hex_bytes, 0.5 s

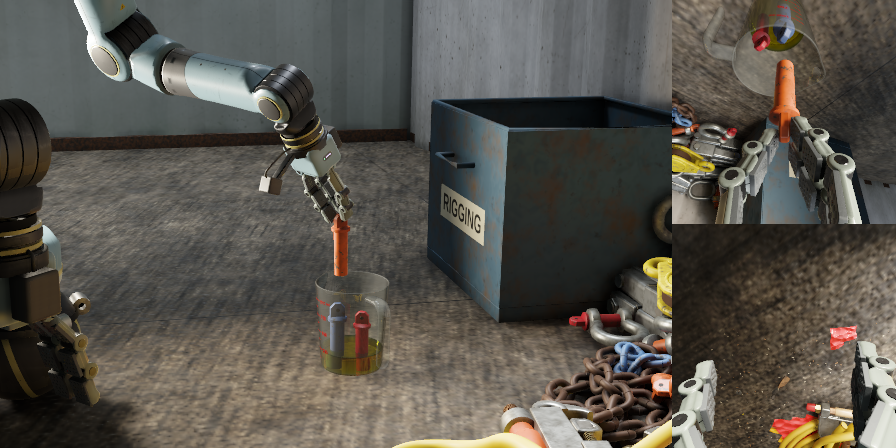R -257 350 698, 0 100 0, 54 0 84, 104. L 10 351 1445, 37 85 38, -68 -3 74, 10. Camera 614, 0 25 97, 100 0 0

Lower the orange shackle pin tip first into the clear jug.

8008008008008008000008597D5B9A80980A817FFF
